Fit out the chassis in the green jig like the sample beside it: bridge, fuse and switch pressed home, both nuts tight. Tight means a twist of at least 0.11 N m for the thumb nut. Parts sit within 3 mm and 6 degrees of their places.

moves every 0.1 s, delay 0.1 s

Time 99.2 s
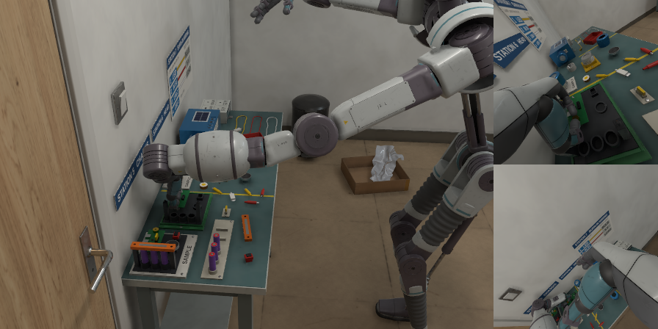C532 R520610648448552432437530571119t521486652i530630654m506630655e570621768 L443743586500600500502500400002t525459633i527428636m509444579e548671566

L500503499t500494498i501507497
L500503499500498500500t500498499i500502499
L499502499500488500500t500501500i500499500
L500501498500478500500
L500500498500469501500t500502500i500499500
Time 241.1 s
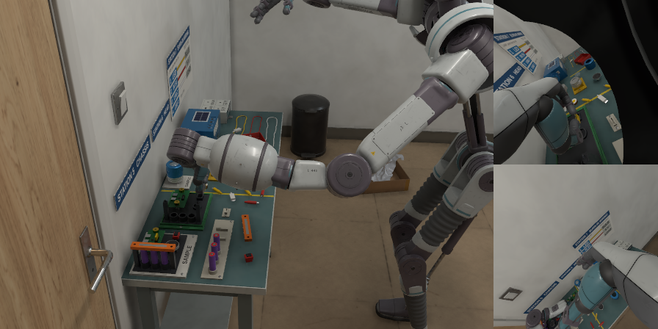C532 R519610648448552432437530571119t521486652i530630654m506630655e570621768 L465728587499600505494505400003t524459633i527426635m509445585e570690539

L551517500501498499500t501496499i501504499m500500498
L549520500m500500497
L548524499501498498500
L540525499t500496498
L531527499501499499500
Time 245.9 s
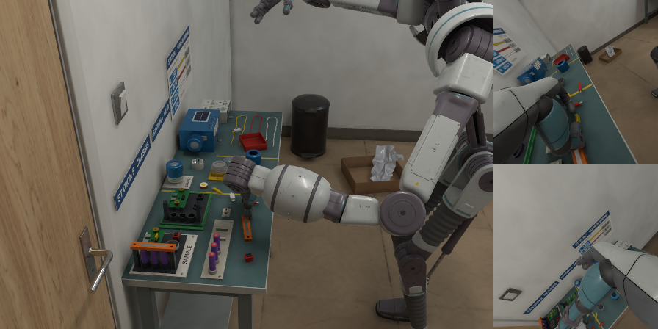C532 R519610648448552432437530571119t521486652i530630654m506630655e570621767 L502749587500600505500505400012t524465633i526419636m509446592e602708525

L502489499501491506500t501491497i502509496m500500498
L503495499500486509500t500498500i500501500m500500501
L502496499500484510500t500497499i501505499m500500499
L502497499500484511500t499504502i499497502m500500501
L501497499499484511500t499502501
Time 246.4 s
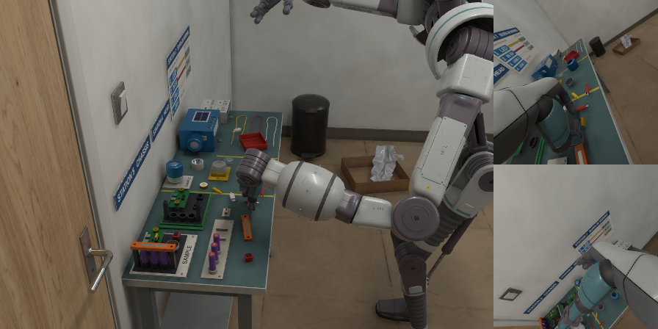C532 R519610648448552432437530571119t521486652i530630654m506630655e570621768 L502744587490599505514506401004t525460632i527424634m509446592e611709521

L502498500498483511500
L502498500498483511500
L502498500497484511500
L501498500497484511500
L501498501496484510500
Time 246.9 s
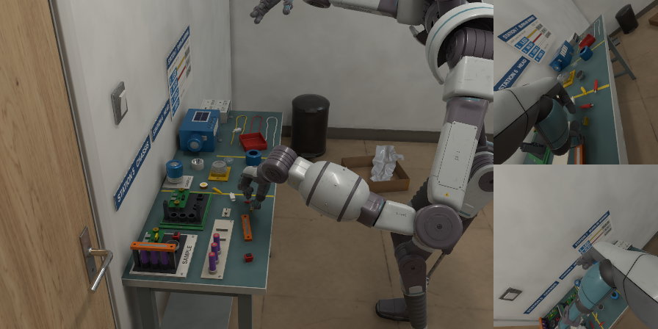C532 R519610648448552432437530571119t521486652i530630654m506630655e570621768 L502742586470595495542509410007t524462633i526422635m509446592e625714520

L501498501495483510500
L500498501494483510500e523523529
L501499501494483510500
L500499501494483509500
L500499501493483509500
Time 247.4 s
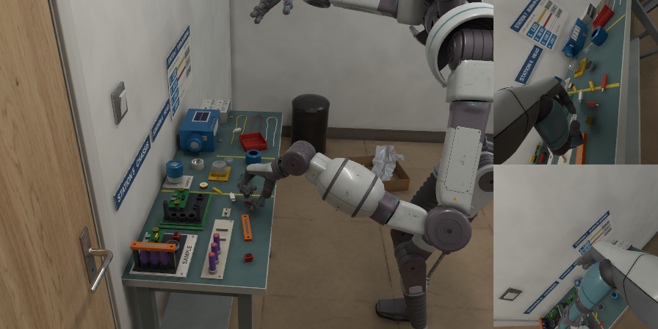C532 R519610648448552432437530571119t521486652i530630654m506630655e570621768 L501741585459588478565511424007t524462633i526422635m509446592e637724531

L500500501492483508500
L500500502491483508500
L499500502491483507500
L499500502491483507500
L499500502490483507500
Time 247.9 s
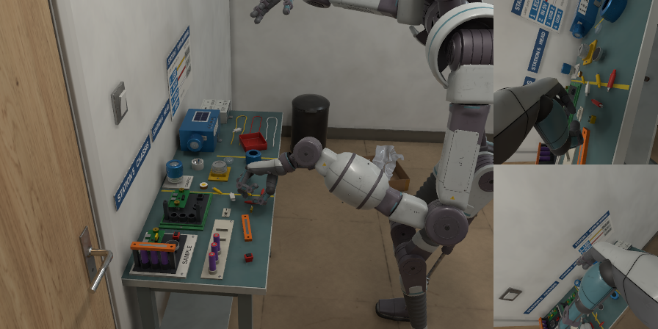C532 R519610648448552432437530571119t521486652i530630654m506630655e570621767 L501740585457578455582514445007t524462633i526422635m509446592e644734552

L499501502490483506500e502509540
L499502502490483505500e495505527
L498502502490483505500e488502516
L498503502490485504500e484500509
L497502502491486503500e481498503
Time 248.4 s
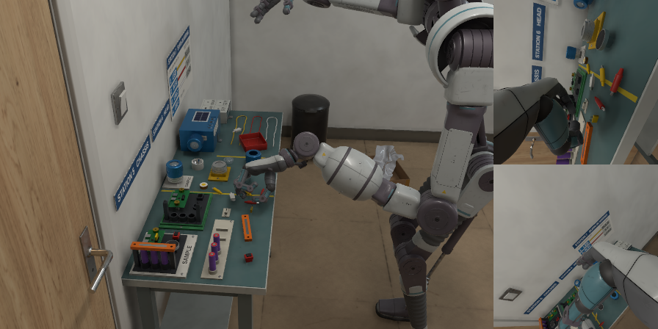C532 R519610648448552432437530571119t521486652i530630654m506630655e570621767 L501739584466566433593516468007t524462633i526422635m509446592e644738569

L498502501493489502500e483497500
L499502501495493502500e487498499
L500502501497496501500
hold
hold
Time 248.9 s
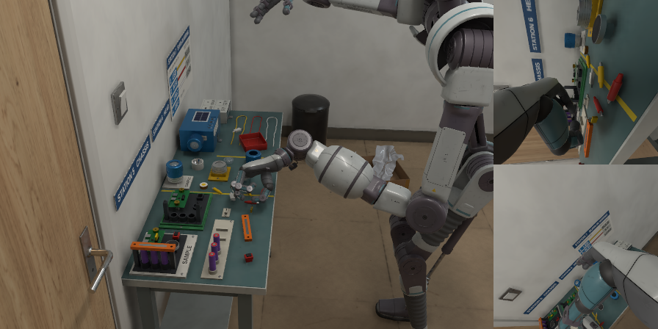C532 R519610648448552432437530571119t521486652i530630654m506630655e570621768 L501740584476556421597517482007t524462633i526422635m509446592e637738569

hold
hold
L505508502500501499500t500499500i500501500e500498487
L508516504e504498485
L507520502500501499500
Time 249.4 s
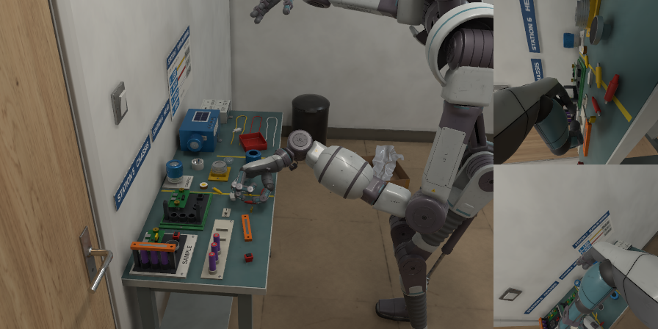C532 R519610648448552432437530571119t521486652i530630654m506630655e570621767 L502742584476556421597517482007t524461633i526422635m509446592e637737568

L503517501
L501514500
L500510501
L500506500
L500504500
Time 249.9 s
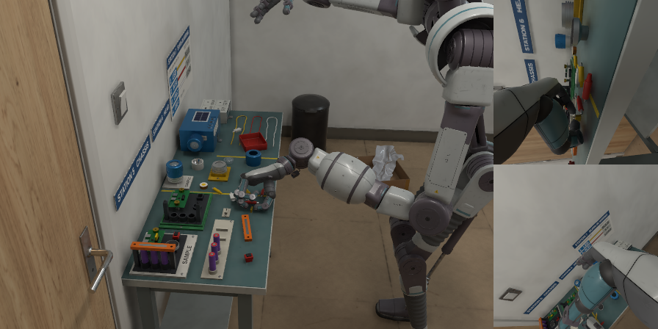C532 R519610648448552432437530571119t521486652i530630654m506630655e570621768 L503749585476556421597516482006t524461633i526423635m509446592e639737566

hold
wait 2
L501501500
hold
hold
Lt501500500i500502500
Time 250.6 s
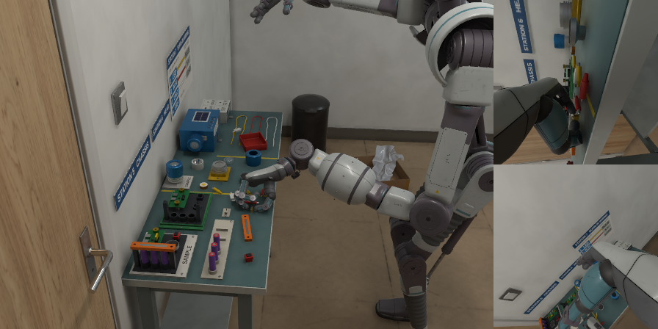C532 R519610648448552432437530571119t521486652i530630654m506630655e570621768 L503750585476557421597516482005t523460633i526423635m509446592e639737566

Lt501496500i501505500
hold
Li501505500
Lt500497500i500505500
Lt500497500i500505500
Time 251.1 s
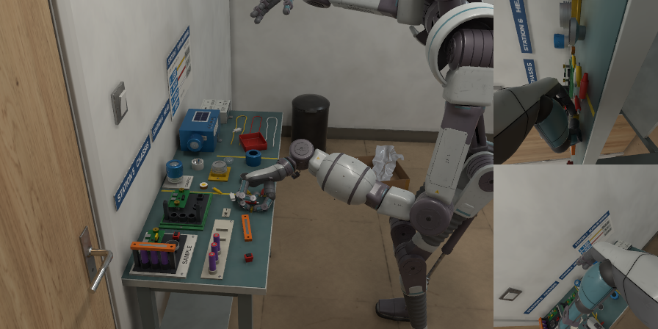C532 R519610648448552432437530571119t521486652i530630654m506630655e570621768 L503750585476557421597516482000t524457633i527429635m509446592e639737566

Lt500497500i500505500
Lt500496500i500501500
Lt500500499i500501499
Lt501498498i501503497m500500497
Lt501498498i501504497m500501496
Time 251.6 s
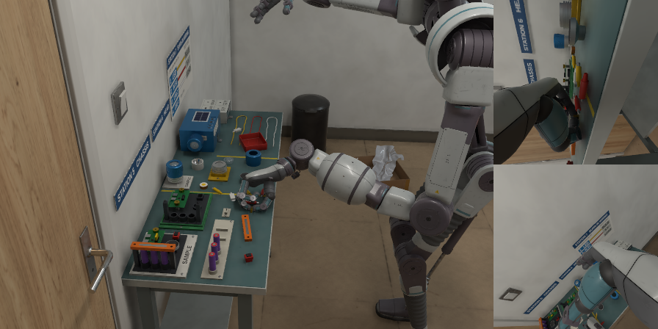C532 R519610648448552432437530571119t521486652i530630654m506630655e570621768 L503750585476557421597516482000t524454633i527432636m509446592e639737566

Lt501496498i501504498
Lt501497499m500500496
Lm500500496
Lm500500496
Li500503499m500500496
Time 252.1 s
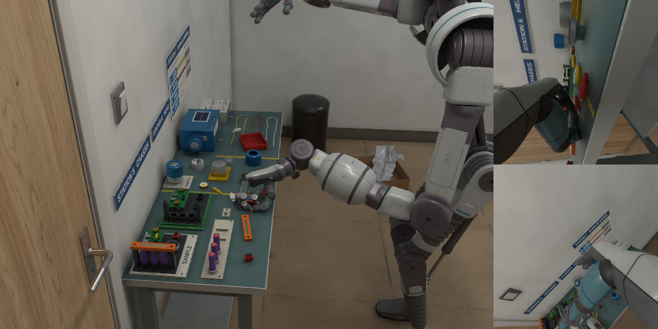C532 R519610648448552432437530571119t521486652i530630654m506630655e570621768 L503750585476557421597516482000t524454632i528433635m509446586e639737566

L500498500
L500495500m500500496
L500492500
L500491500m500499498
L500491500503500500500
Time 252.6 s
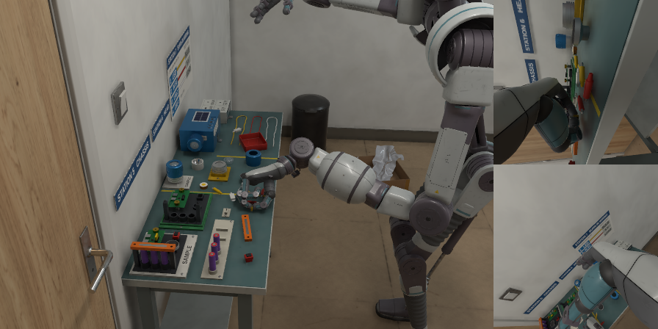C532 R519610648448552432437530571119t521486652i530630654m506630655e570621768 L503748585475557421597516482000t524454632i528433635m509446580e639737566

L500493499507500498500m500498499
L500496499511500497500
L499497498515499496500
L499496499518499496500
L499496498519499496500
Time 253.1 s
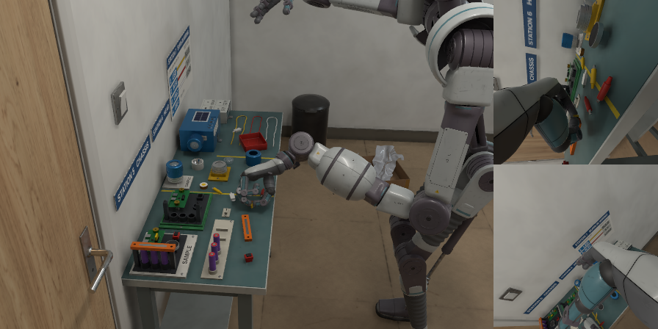C532 R519610648448552432437530571119t521486652i530630654m506630655e570621768 L503745585479570432598515485000t524454632i528433635m509444579e639737567

L499497498519499496500e495498493
L499498498519499496500e493497488
L499497497519499496500
L500498498519499496500e496498492
L500498498519499496500e496497489
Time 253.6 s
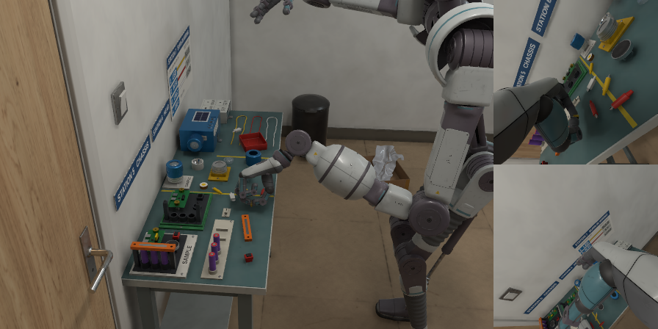C532 R519610648448552432437530571119t521486652i530630654m506630655e570621768 L503745585485590459599513491000t524454632i528433635m509444579e637737565

L499498498520499496500
L499499497520499497500
L499499497519499497500
L500500497519499497500
L499500498520499498500
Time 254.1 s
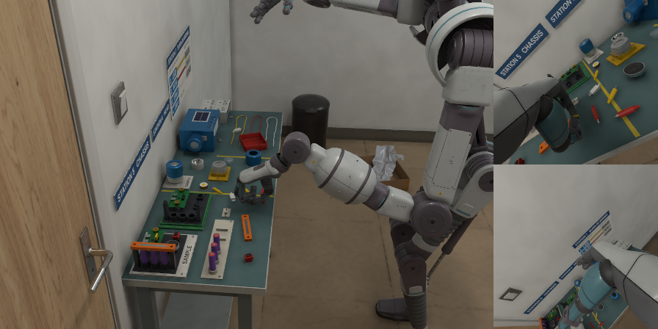C532 R519610648448552432437530571119t521486652i530630654m506630655e570621768 L503745586490599490600509496000t524454632i528433635m509444579e636736563

L500501498520499498500
L500501498519500498500
L500501497519500498500
L500502497519499498500e504499496
L500503498520499498500e506497485
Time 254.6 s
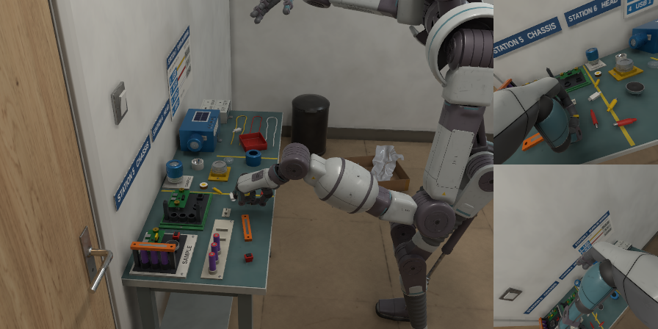C532 R519610648448552432437530571119t521486652i530630654m506630655e570621768 L503745586494597524600507500000t524454632i528433635m509444579e638737563

L500503497520499499500e507497482
L500503497519499499500
L500503497517499499500
L499504499514499500500
L500507499509499500500
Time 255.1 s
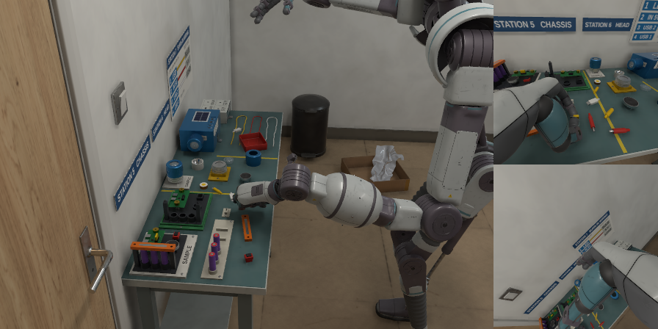C532 R519610648448552432437530571119t521486652i530630654m506630655e570621767 L503746586495585553600504503000t524454632i528433635m509444579e640736559

L500507500
L500504500501500500500
L500501500
hold
hold
L500504500501499499500
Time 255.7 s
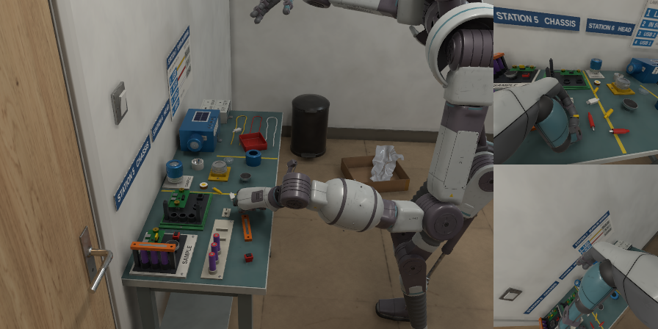C532 R519610648448552432437530571119t521486652i530630654m506630655e570621767 L503748586495581558600504504000t524454632i528433635m509444579e642736560

L500508500503499499500
L500510500
L500507500
L500505500
L500503500
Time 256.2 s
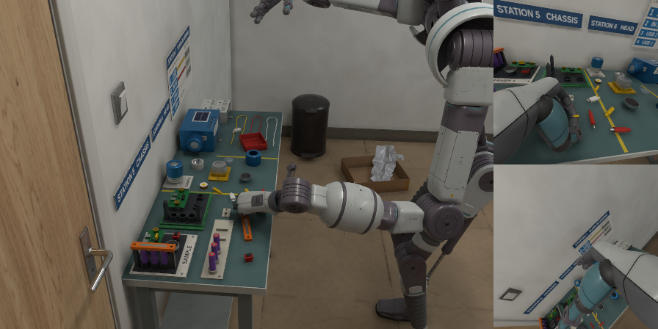C532 R519610648448552432437530571119t521486652i530630654m506630655e570621768 L503750586495580560600503505000t524454632i528433635m509444579e642737561

L500502500
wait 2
L500501500
L500500500t500498500m500500501
Li500502499m500501502
Lt500499500
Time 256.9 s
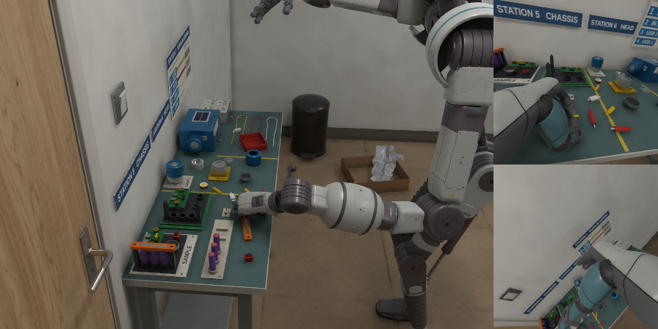C532 R519610648448552432437530571119t521486652i530630654m506630655e570621768 L503751586494580560600503505000t524454633i528433635m509444579e642737561

Li500501500m500499500
Lt500500499i500499500m500499499
hold
Lt500501499i500499499
Lt501502500i500499500
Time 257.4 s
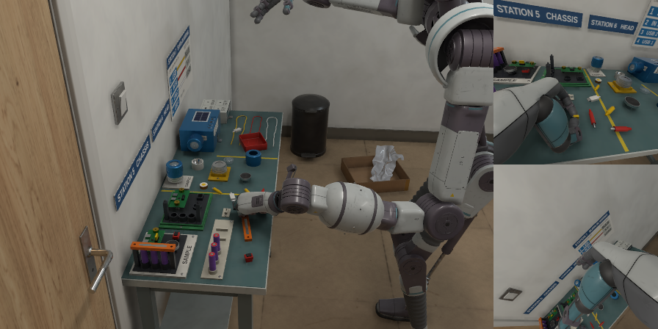C532 R519610648448552432437530571119t521486652i530630654m506630655e570621768 L503751586495580560600503505000t524455633i527432635m509444579e642737561

Lt501504500i500497500
Lt500507500i499491500m500500503
Li499491500m500499506
Lt500503501m500500509
Lm500501507
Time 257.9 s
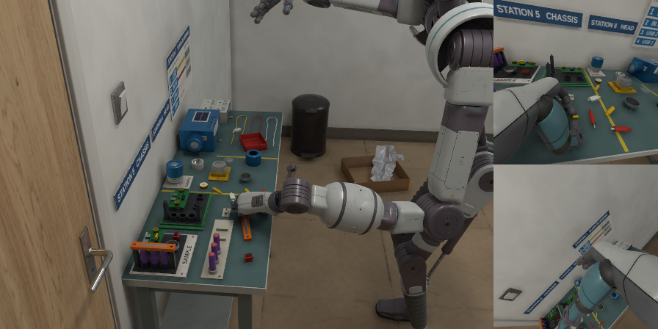C532 R519610648448552432437530571119t521486652i530630654m506630655e570621767 L503751586494580560600503505007t524462632i527424635m509444582e642737561

Lm499502511
Lm499500511
Lm499499509
hold
Lm500499504
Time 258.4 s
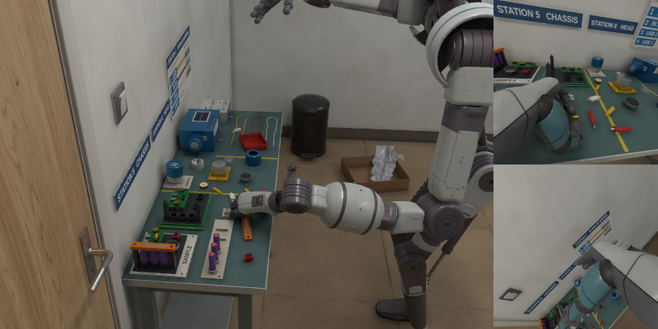C532 R519610648448552432437530571119t521486652i530630654m506630655e570621767 L503751586494580560600503505008t524462633i526421635m508446597e642737561

Lm500500503
Lm500500502
L500501501499500500500
L500500501496500500500m500500501
L499499501492500500500m501500500
L499497501487499501500m501500499
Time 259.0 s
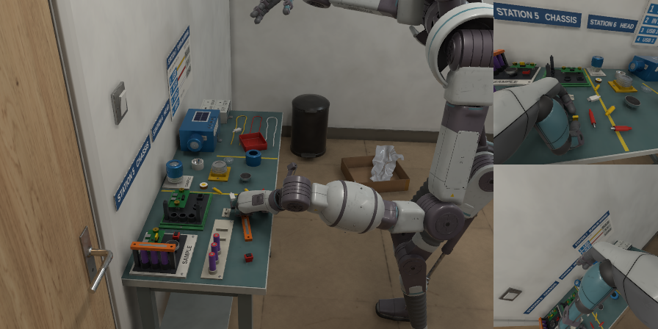C532 R519610648448552432437530571119t521486652i530630654m506630655e570621768 L503751586494582556600504505008t524462633i526421635m508446599e643737561

L500495502483499501500m500500497
L501494502481499502500m500499495
L500494502480499502500
L500496502480499502500
L500496502479499501500
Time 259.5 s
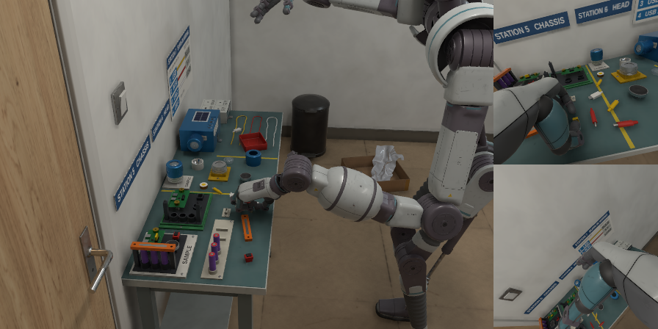C532 R519610648448552432437530571119t521486652i530630654m506630655e570621767 L503749586491595529600508505009t524462633i526421635m509445594e642736560

L501497503479500501500
L501497503479500501500e494500505
L500497503480499502500
L500497503480499502500
L500498503479499502500
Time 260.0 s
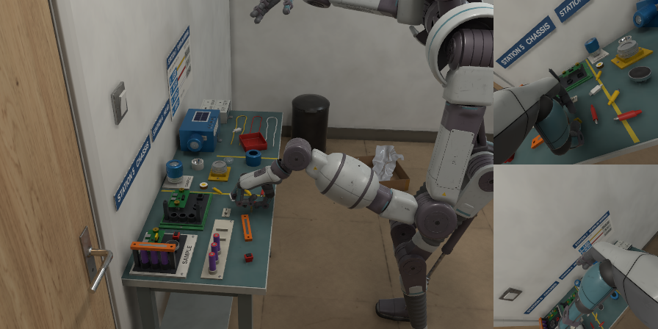C532 R519610648448552432437530571119t521486652i530630654m506630655e570620767 L503747585489599494599512503009t524462633i526421635m509445593e639736562

L500498503479499501500
L500498503480499501500
L501499503480499501500
L501499503479500502500
L500499504479500502500
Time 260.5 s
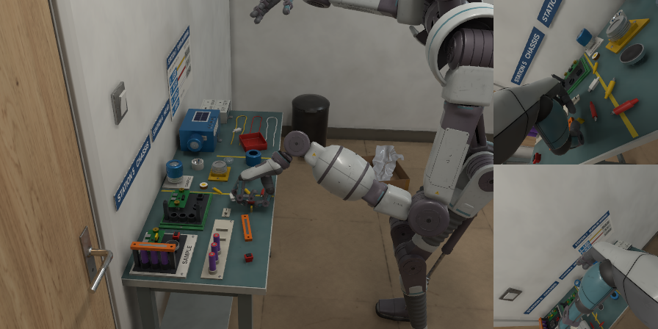C532 R519610648448552432437530571119t521486652i530630654m506630655e570621767 L503746585487591460599514500009t524462633i526421635m509445593e636736564

L500500503479499502500
L500500503480499502500
L501501503480499501500
L501501503479499501500e491498499
L500502503479499501500
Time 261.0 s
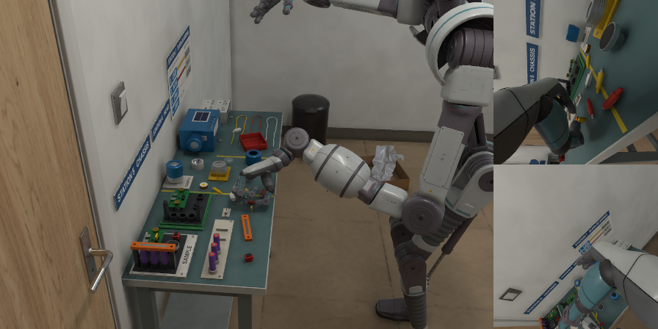C532 R519610648448552432437530571119t521486652i530630654m506630655e570621767 L503745585486570430599516496009t524462633i526421635m509445593e633736565

L500503502480499502500
L500503503482500502500
L500503502485500501500
L500503501489500501500
L500503500493499500500
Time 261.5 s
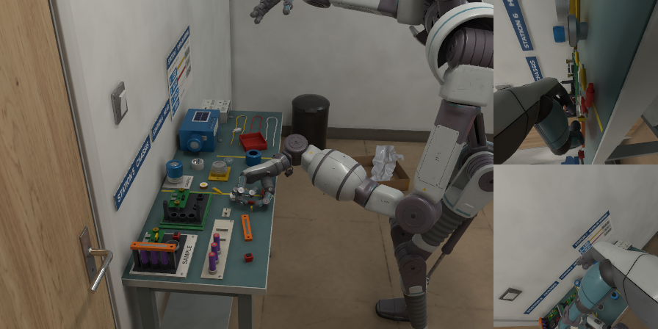C532 R519610648448552432437530571119t521486652i530630654m506630655e570621767 L503745585485545412598517492009t524462633i526421635m509445593e629735565

hold
hold
hold
L501505499
L501509498501501501500
L501510498
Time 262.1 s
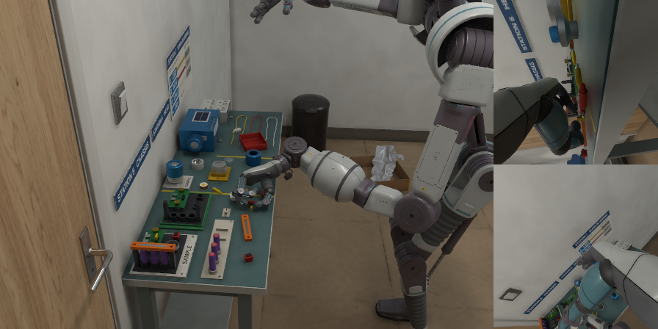C532 R519610648448552432437530571119t521486652i530630654m506630655e570621768 L503746585486541410598516492009t524462633i526421635m509445593e628735565

L500506499
L499503501
L500502501
hold
L500501500t500498500i500502500
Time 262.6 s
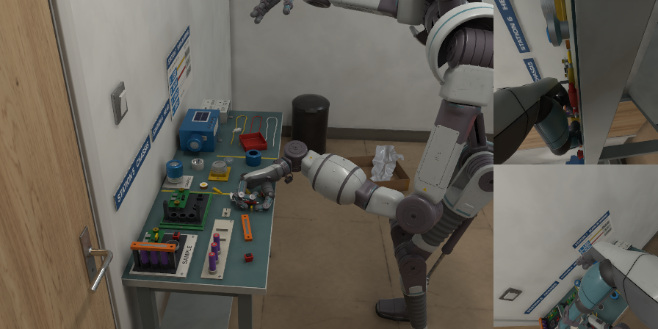C532 R519610648448552432437530571119t521486652i530630654m506630655e570621768 L503749585485542410598517491009t524462633i526421635m509445593e630735565

Lt500495500i500505500
hold
Lt501496500i501505500
Lt501497500i501505500
Li501505500
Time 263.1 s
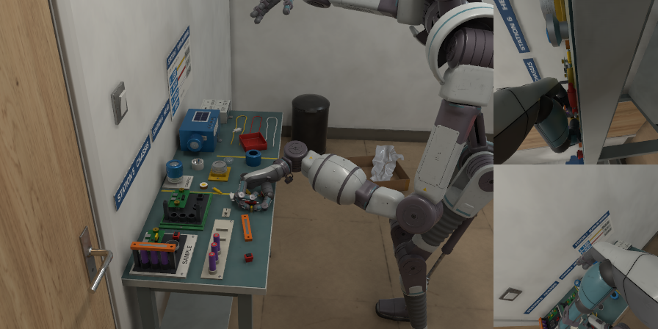C532 R519610648448552432437530571119t521486652i530630654m506630655e570621768 L504749585485542411598517491000t524457633i527427635m509445593e630735565

Lt500497500i500505500
Lt500496500i500505500
Lt500496500
Lt501499499i501501499m500500499
Lt501498497i501503497m500501496
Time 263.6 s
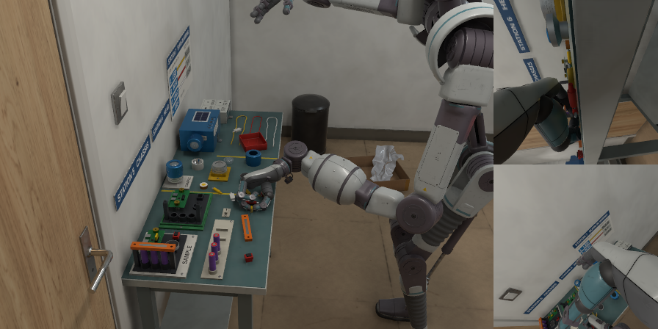C532 R519610648448552432437530571119t521486652i530630654m506630655e570621768 L503749585485542411598517491000t524454634i527433636m509445593e630735565

Lt501497497
Lt500496498i500504498m500500496
Lm500500496
Lt501496499m500500496
Lm500500496
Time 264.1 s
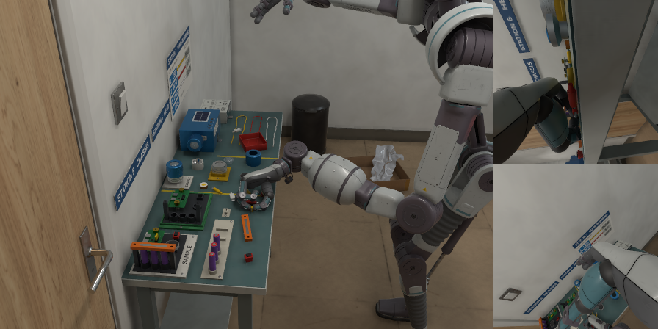C532 R519610648448552432437530571119t521486652i530630654m506630655e570621768 L504749585485542410598517491000t524454633i528433635m509446587e630735565

Lm500500496
hold
L500498500m500500496
L500495500
L500491500
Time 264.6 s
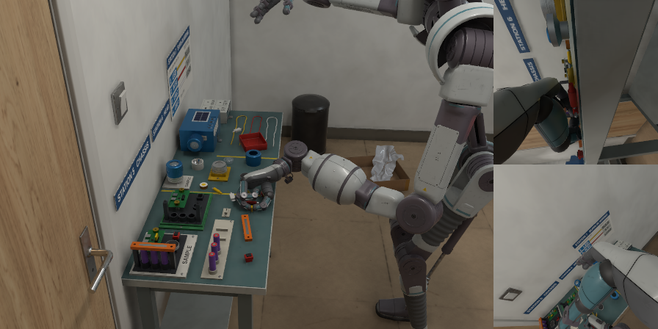C532 R519610648448552432437530571119t521486652i530630654m506630655e570621768 L504749585485542410598517491000t524454633i528433635m509446582e630735565

L500489499502500500500m500499498
L498488499507500499500
L496488498512500499500e497499499
L493488498516500499500
L491489496518500498500
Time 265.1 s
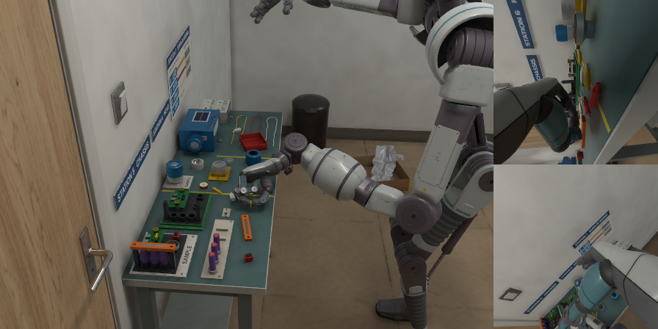C532 R519610648448552432437530571119t521486652i530630654m506630655e570621768 L503744585485549414598517492000t524454633i528433635m509445579e629735565

L489490496519500498500
L488491497520501498500
L487494497520501499500
L487495496520501499500
L487496495520500498500
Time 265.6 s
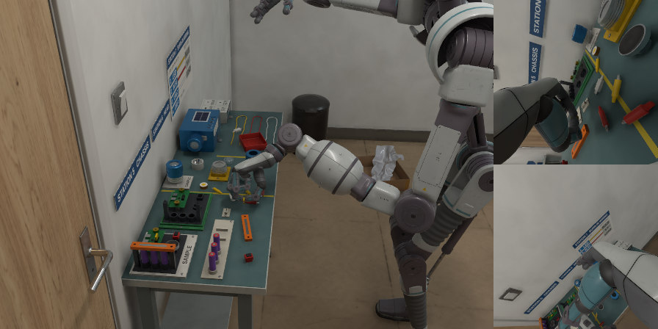C532 R519610648448552432437530571119t521486652i530630654m506630655e570621768 L497741584486577438599516498000t524454633i528433635m509445579e627735566

L487496496520500498500
L487497496520500499500e492498499
L487498496520501499500e493498498
L487499495520501499500e493498499
L487500496520501498500
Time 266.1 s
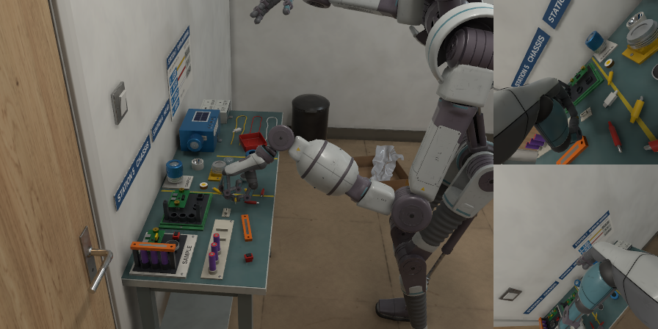C532 R519610648448552432437530571119t521486652i530630654m506630655e570621768 L490740583488594468599513502000t524454633i528433635m509445579e623734567

L488502496520500498500
L488502496520500499500e494497495
L489504497519500499500e496496489
L491505496517501499500
L494507497515500499500
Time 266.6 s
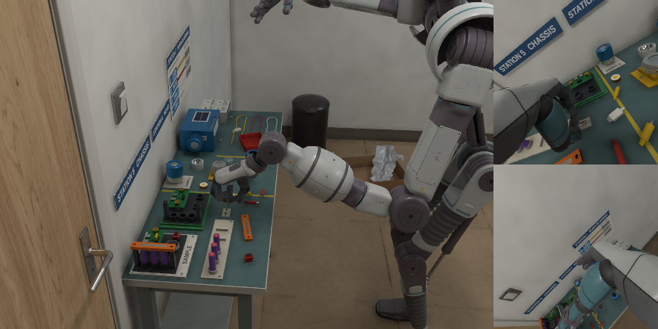C532 R519610648448552432437530571119t521486652i530630654m506630655e570621768 L484741583490600501599510505000t524454633i528433635m509445579e620733565

L497507499511500499500
L499505501506500500500
hold
L501501500501500500500
hold
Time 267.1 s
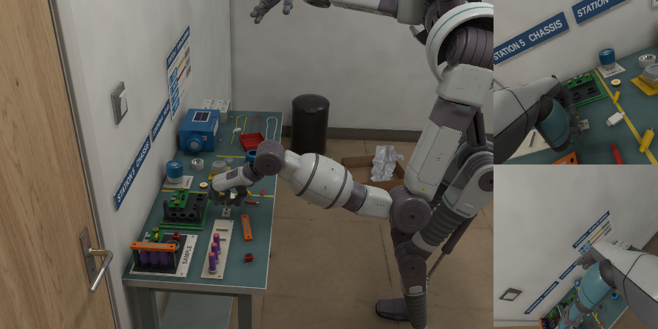C532 R519610648448552432437530571119t521486652i530630654m506630655e570621768 L483744583491599514599508506000t524454633i528433635m509445579e620733565

hold
L499504501
L499507502499500500500
L499508502
L500506501
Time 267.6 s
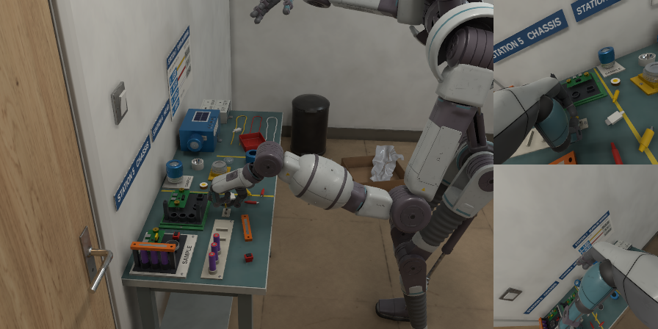C532 R519610648448552432437530571119t521486652i530630654m506630655e570621768 L483745583491599514599508506000t524454633i528433635m509445579e620733565

L500505500
L500504499
L499503499
hold
L500501500
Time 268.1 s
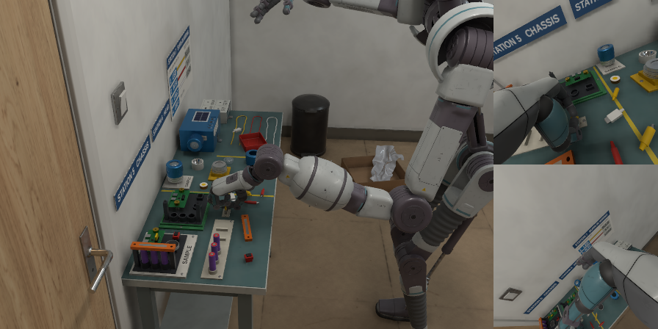C532 R519610648448552432437530571119t521486652i530630654m506630655e570620768 L483748583491599514599508506000t524454633i528433635m509445579e621733565

hold
hold
hold
L500501501501500500500
L500501501502500500500
L500501501505500499500
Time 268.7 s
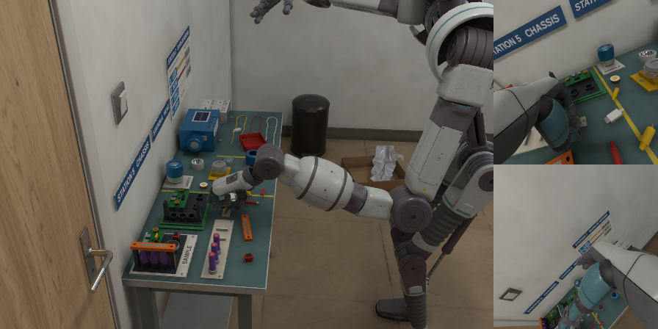C532 R519610648448552432437530571119t521486652i530630654m506630655e570621768 L483748584491599514599508506000t524454633i528433635m509445579e621733565

L500501501507500499500
L500501499510500499500
L500501498513500499500
L500501497514500499500
L500501497514500499500e501499490
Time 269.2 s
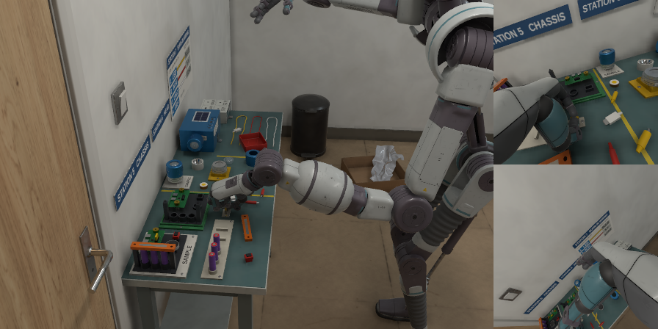C532 R519610648448552432437530571119t521486652i530630654m506630655e570621768 L483748584493596528600506507000t524454633i528433635m509445579e621733566

L499501497510500499500e501497484
L499502497506500499500e501497483
L500501499
hold
hold
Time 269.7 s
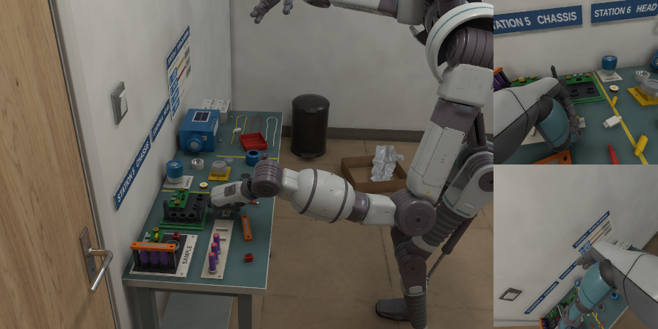C532 R519610648448552432437530571119t521486652i530630654m506630655e570621768 L483748584494591542600503508000t524454633i528433635m509445579e622732560

hold
hold
Lt500497499
L500501500t500498500i501503499m500500501
Lt500499500i500501500m500500501
